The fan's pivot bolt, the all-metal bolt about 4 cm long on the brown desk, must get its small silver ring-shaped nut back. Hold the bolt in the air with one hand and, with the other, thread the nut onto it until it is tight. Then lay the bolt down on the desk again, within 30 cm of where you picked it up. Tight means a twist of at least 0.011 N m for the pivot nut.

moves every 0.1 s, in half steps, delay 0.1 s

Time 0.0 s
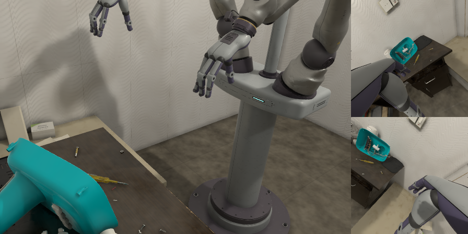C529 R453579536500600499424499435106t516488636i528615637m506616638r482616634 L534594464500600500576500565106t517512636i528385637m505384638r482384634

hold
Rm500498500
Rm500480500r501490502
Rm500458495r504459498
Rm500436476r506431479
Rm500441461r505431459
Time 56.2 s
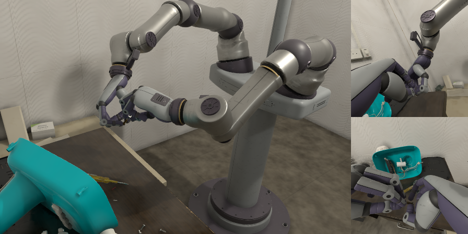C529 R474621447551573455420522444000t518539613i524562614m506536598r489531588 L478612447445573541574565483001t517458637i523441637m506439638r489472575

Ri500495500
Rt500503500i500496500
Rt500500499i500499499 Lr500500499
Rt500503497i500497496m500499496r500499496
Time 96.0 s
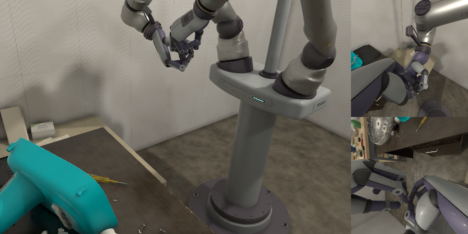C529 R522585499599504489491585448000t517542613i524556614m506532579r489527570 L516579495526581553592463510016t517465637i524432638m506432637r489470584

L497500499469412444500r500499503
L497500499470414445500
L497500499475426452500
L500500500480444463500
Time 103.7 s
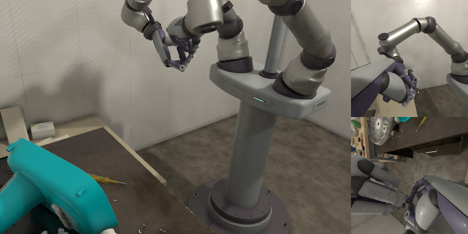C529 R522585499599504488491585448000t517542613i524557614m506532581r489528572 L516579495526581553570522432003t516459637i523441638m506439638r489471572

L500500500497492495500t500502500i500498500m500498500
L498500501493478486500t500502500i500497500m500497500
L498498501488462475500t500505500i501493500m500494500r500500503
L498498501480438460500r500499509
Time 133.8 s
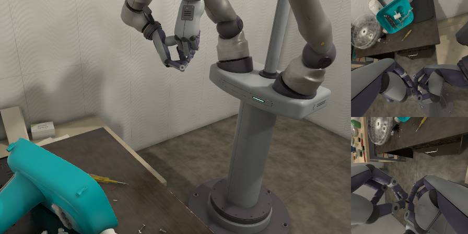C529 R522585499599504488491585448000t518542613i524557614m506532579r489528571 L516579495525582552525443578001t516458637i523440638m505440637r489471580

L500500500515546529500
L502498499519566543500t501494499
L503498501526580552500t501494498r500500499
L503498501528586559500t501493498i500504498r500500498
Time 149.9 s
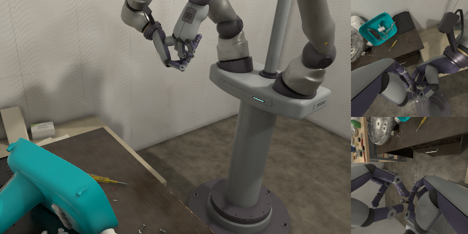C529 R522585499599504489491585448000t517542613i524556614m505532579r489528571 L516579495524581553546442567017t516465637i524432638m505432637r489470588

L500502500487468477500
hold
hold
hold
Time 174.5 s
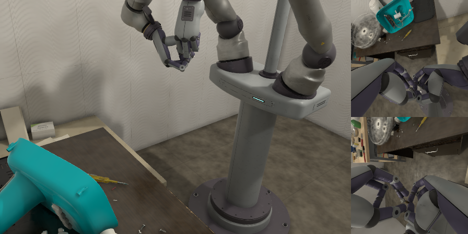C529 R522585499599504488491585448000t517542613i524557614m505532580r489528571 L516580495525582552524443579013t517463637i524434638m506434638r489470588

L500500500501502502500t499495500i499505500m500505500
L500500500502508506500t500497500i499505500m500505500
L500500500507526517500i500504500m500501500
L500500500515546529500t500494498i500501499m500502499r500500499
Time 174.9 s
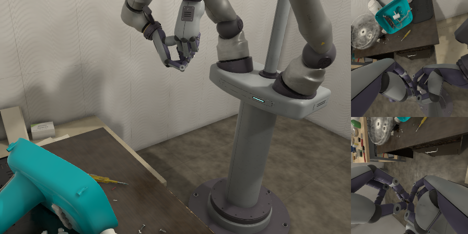C529 R522585499599504488491585448000t517542613i524557614m506532580r489528571 L516580495525582552527443578003t516459638i523440638m506439638r489470588

L503500501521566541500t500491497i500502499m500502498r500501495
L503498501526580552500t500492497m500503498
Ri500498500 L502498499529586557500t500492498i500505499m500505498r500501495
Rm500500501r500500501 L502500499529586557500r500501495
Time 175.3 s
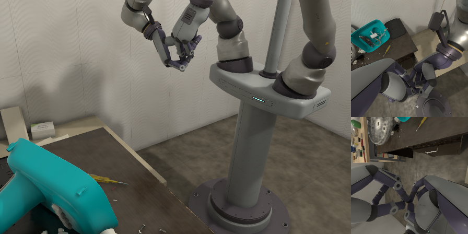C529 R522585499599504488491585448000t518542613i524557614m506532580r489528571 L516580496526581552572448546001t517457637i523439638m505440638r489470584

L502498499528588559500r500501495
L500498500528590559500i500505498r500501495
L500500500530590559500r500501495
L502500499530584555500
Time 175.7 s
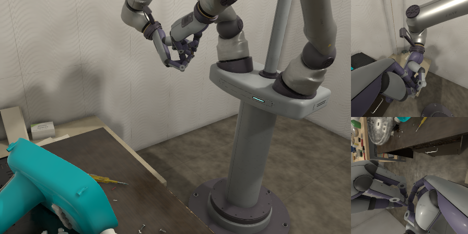C529 R522585499599504488491585448000t518542613i524557614m506532581r489528572 L516580496526581552596482480000t517457637i523440638m505441638r489472578

L502500499524570546500r500500496
L502500499518552534500
L502502499511530517500
L501500502505510504500
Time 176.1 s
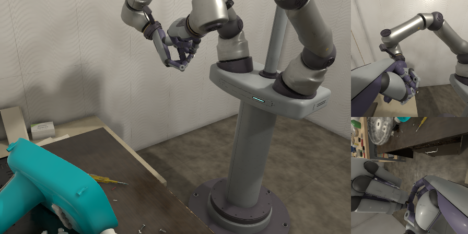C529 R522585499599504488491585448000t518542613i524557614m506532581r489528572 L517579495525581553573520435000t517457637i523441638m505441638r489472574

L501500502t500494498i500503499m500502499
Lr500500502
Lt500496498i500502499
Lt500498500i500501500m500501500r500500501
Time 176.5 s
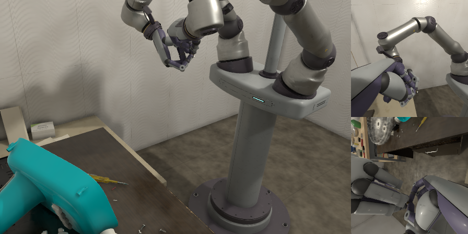C529 R522585499599504488491585448000t517542613i524557614m506532581r489528572 L517580495526581553570523432001t517458637i523441638m505441638r489472573

L500500500499498498500t500501500i500499500m500499500r500500499
Lt500501500
L500500500498494497500t500502500i500498500m500498500
L500500500493478486500t500502500i500498500m500497500
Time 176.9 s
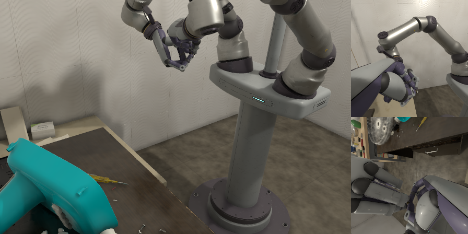C529 R522585499599504488491585448000t517542613i524557614m506532581r489528572 L517580495526581553570522432003t517459637i523439638m506439638r489472574

L498498501488460475500t500505500i501494500m500494500r500500502
L498498501480438460500t500506499i501493499m500492499r500499508
L497500499475422449500m500495500r500498510
L500500500472414444500t500502500i500498500m500498500r500498510
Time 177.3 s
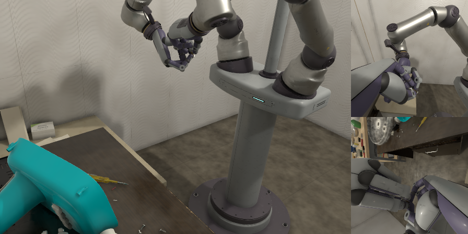C529 R522585499599504488491585448000t517542613i524557615m505532581r489528572 L517580496526580553589501454013t516463637i524434638m506434638r489472576

L497500499470412445500r500499507
L498498501470412445500r500499504
L497500499470414445500r500499502
L497500499471412443500r500499501
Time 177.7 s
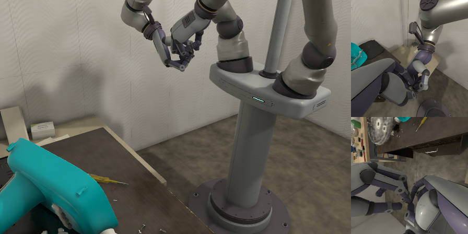C529 R522585499599504489491585448000t517542613i524557615m505532581r489528572 L516580495525580554589459519018t516466637i524432638m506432638r489470587

L496500501471412443500r500500501
L497502499473424450500
L499502498480444463500
L500502500488468479500
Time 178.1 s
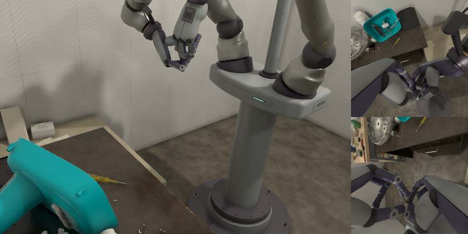C529 R522585499599504489491585448000t517542613i524557615m505532581r489528572 L516580495524581553540442571017t516466637i524432638m505432638r489469588

hold
L500500500
hold
Lt500496500i500504500m500503500
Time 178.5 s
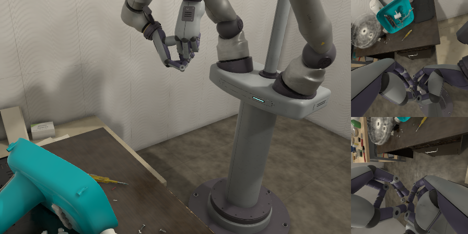C529 R522585499599504488491585448000t517542613i524557615m505532581r489528572 L516580495524582552524443579017t516465637i524432638m506432638r489469588

Lt500494500i499506500m500505500
Lt500494500i499506500m500505500
Lt500494500i499506500m500505500
Lt500494500i499506500m500505500
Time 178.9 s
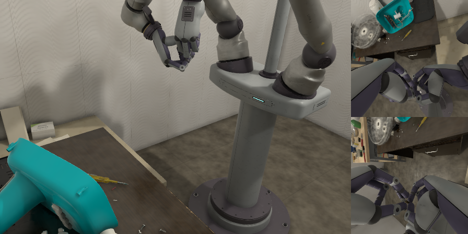C529 R522585499599504488491585448000t517542613i524557615m505532581r489528572 L516580495524582552524443579007t516460637i523438638m506436638r489469588

Lt500499500i499506500m500505500
Lt500497499i500502499m500501499
Lt501492497i500503498m500502498r500500498
Lt501489496i500503498m500502498r500502495
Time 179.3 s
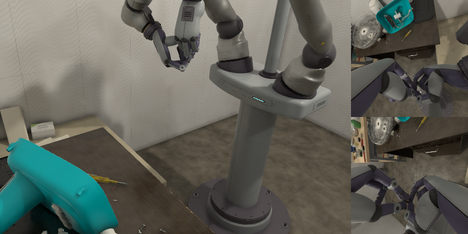C529 R522585499599504488491585448000t517542613i524557615m505532581r489528572 L516580495524582552524443579003t516459638i523441639m505439638r489469588

Lt501490497i500504498m500504498
Lt501492498i500505499r500501495
L500500500501502502500i500506498r500501495
L500500500502508503500m500503499r500501495
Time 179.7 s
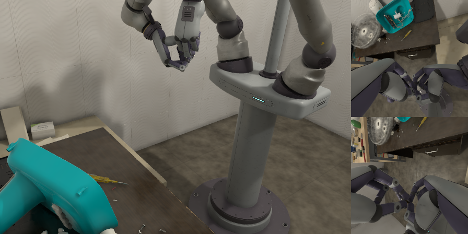C529 R522585499599504488491585448000t518542613i524557615m506532581r489528572 L516580495524582552524443578001t517457637i523440639m506440638r489471582

L500500500508526516500t500492498r500501495
L500500500515546529500i500505498r500501495
L503498501522566543500
L503498501526580552500t501492497r500500496
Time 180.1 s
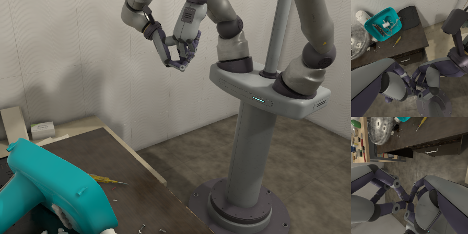C529 R522585499599504488491585448000t518542613i524557615m506532581r489528572 L516580496526581552551443564001t516457637i523441638m506440638r489472576

L502498499527584557500
L502500499528588559500
L502500499528586559500
L500500500529588557500
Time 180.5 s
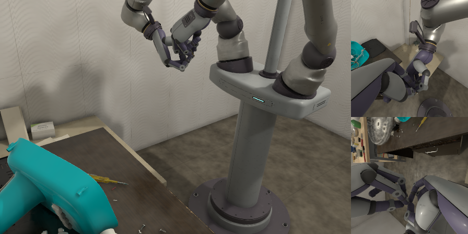C529 R522585499599504488491585448000t518542613i524557615m505532581r489528572 L516580496526581552594466506000t516457637i523441638m506439638r489472573

L500498500530590559500
L502500499528586556500
L502500499524572546500
L502500499520552533500
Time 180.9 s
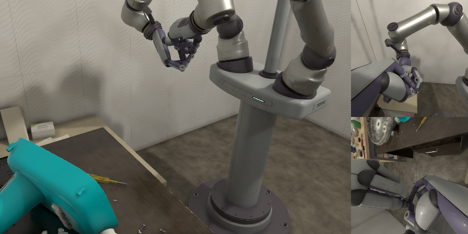C529 R522585499599504488491585448000t518542613i524557615m506532581r489528572 L517580495525582552583510445000t516457637i523441638m505439638r489472573

Rt500502498i500497498 L503500501511530517500
hold
Rt500503497
Rm500500499r500500499
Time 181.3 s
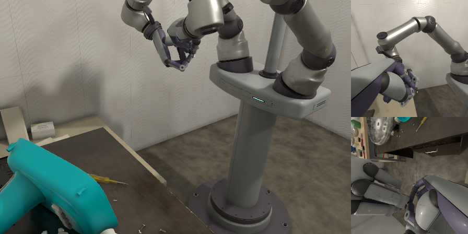C529 R522585499599504488491585448000t517542613i524557614m505532581r489528572 L517580495526581553570522432000t516457637i523441638m505439638r489472573

Lt501494499i500503499
Lt500498500i500501500m500501500
L500500500500498500500t500501500i500499500m500499500
L500500500499496498500i500499500m500498500
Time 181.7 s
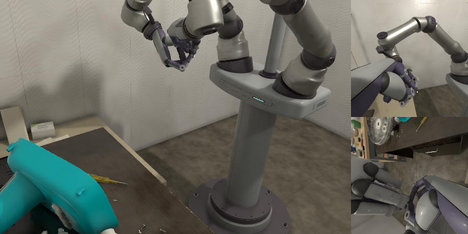C529 R522585499599504488491585448000t517542613i524557614m506532580r489528571 L517580496526581553570522432002t516458637i523441638m506439638r489472573

L500500500497492495500t500502500i500498500m500498500
L497500499493480486500t500502500i500497500m500497500
L498500501489462476500t500505500i501493500m500494500r500500503
L498500501481440462500t501505499i501492499r500499508
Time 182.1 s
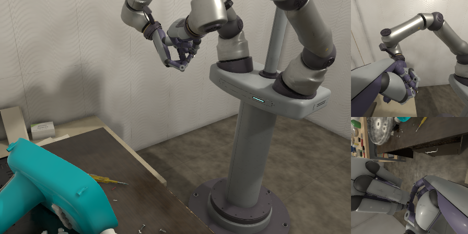C529 R522585499599504488491585448000t517542613i524557614m505532580r489528571 L517580495526581553579514440007t516460637i523438638m505436638r489472573

L500500500475420449500i501495500r500498510
L499500498472414444500i500498500r500498510
L499498498469412444500t500501500r500498507
L497500499469412444500r500499505
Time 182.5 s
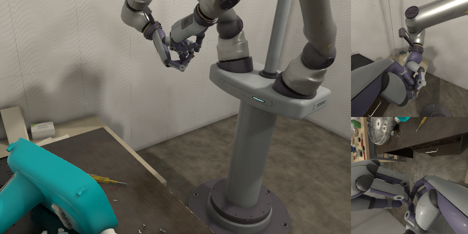C529 R522585499599504489491585448000t517542613i524557614m505532580r489528571 L517580495526580554596473494017t516465636i524432638m506431638r489470584

L498500501470412445500
L496500501471412443500
L496500501470414445500
L497502499473426453500
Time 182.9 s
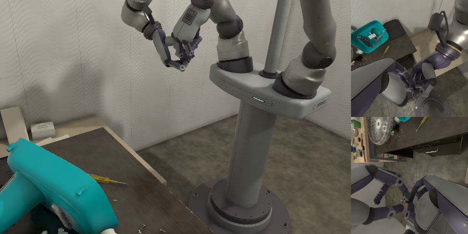C529 R522585499599504489491585448000t517542613i524557614m505532580r489528571 L516580495525581553560444557017t516465637i524432638m505431638r489470588

L500500500480444463500
L499502498490468478500
hold
hold
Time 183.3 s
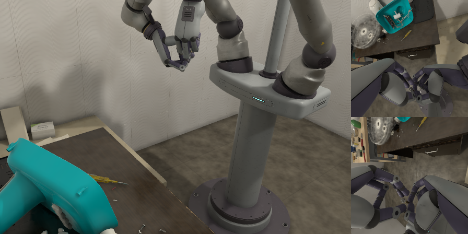C529 R522585499599504488491585448000t517542613i524557614m505532580r489528571 L516580495524582552524443579017t516465637i524432638m506431638r489470588

hold
Lt500496501i499506500m500506500
Lt500496501
Lt500495500i499506500m500506500
Lt500493499i499506499m500506499
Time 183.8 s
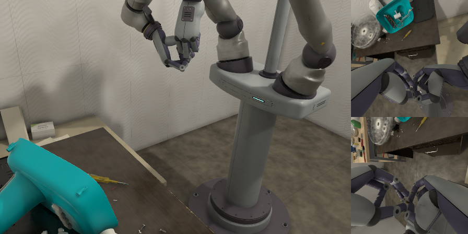C529 R522585499599504488491585448000t517542613i524557614m505532580r489528571 L516580495525582552524443579011t516463637i524436638m505436638r489470588

L500500500501502502500t500493499i499506499m500506499
L500500500503508505500t500499500i500504500m500503500
L500500500508526516500t501496498i500501499m500501499r500500499
L501500502513546530500t501493497i500502498m500501498r500501495
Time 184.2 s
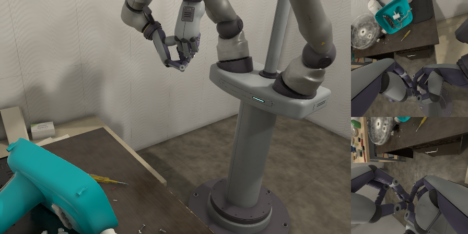C529 R522585499599504488491585448000t517542613i524557614m506532580r489528571 L516580495525582552527442577002t516460638i523441638m505441638r489470588

L503500501519566543500t501492497
Ri500498499m500500501r500500501 L503498501526580552500t500492498i500504499m500503499r500501495
L502498499528584556500r500501495
L502498499528586556500t500494499i500505499r500501495
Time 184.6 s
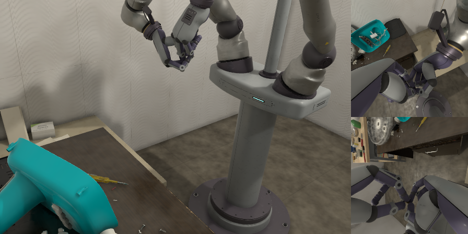C529 R522585499599504488491585448000t517542613i524557614m505532580r489528571 L516580496526581552572448545001t517458636i523440637m506440637r489471583

L502498499528588559500r500501495
L502500499529588557500r500501495
L502500499529588557500
L500500500530584555500r500500496
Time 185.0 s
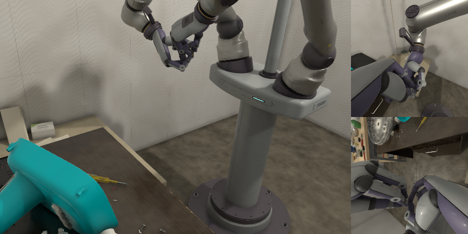C529 R522585499599504488491585448000t517542613i524557614m505532581r489528572 L517580496526581552596482480001t517458637i523440638m506441638r489472577

L502500499525572548500
L502502499518554534500
L503500501511528517500
L500502500505510504500
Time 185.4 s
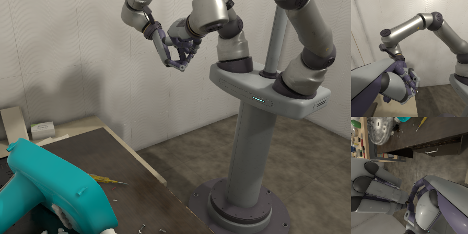C529 R522585499599504488491585448000t517542613i524557614m505532581r489528572 L517580495525581552573520434001t517458637i523441638m505441638r489472573

hold
L500500500
hold
hold
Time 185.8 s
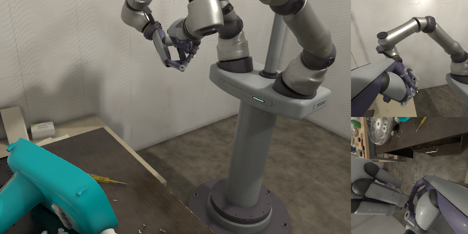C529 R522585499599504488491585448000t517542613i524557614m506532581r489528572 L517580495526581553569523432001t517458637i523441638m505441638r489472573

Lt500497499i500502499m500502499
L500500500499498498500t501500500i500499500m500501500
L500500500499496498500t500501500m500499500
L500500500498492497500t500502500i500498500m500498500
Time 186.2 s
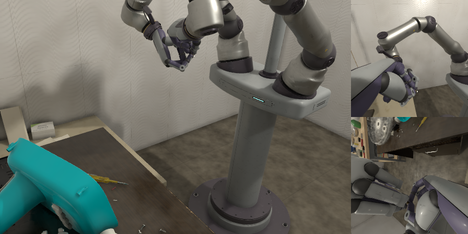C529 R522585499599504488491585448000t517542613i524557614m506532581r489528572 L517580495526581553570522432002t517459637i523440638m506441638r489472573

L500500500494478487500t500502500i500498500m500497500
L498498501488462475500t500503500i500497500m500497500
L498498501480440460500t500505500i501493500m500492500r500500506
L498500501475422449500r500499510
